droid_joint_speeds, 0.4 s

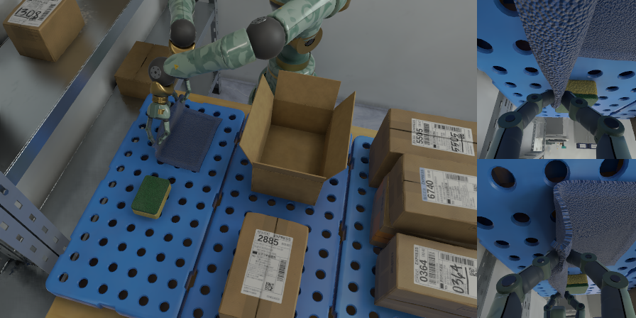R joints 70 6 -70 82 49 -74 -64, 477 108 104, 36 34 -87, -68 73 1, 2, tips 0 -2 97, 0 11 97. L joints 101 24 -121 65 67 -65 7, 584 210 105, 43 41 -81, -68 73 0, 2, tips 0 8 97, 0 -5 98. Torso joints 317. Camera 689 795 855, -28 -48 -83, -87 50 0

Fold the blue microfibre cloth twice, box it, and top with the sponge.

[-0.05, -0.03, -0.05, 0.16, -0.14, -0.03, 0.19, 1.00, 0.000, 0.000, 0.000, 0.000, 0.000, 0.000, 0.05, 0.22, 0.06, 0.21, 0.14, -0.02, -0.12, 1.00, 0.000, 0.000, 0.000, 0.000, 0.000, 0.000, 0.000]
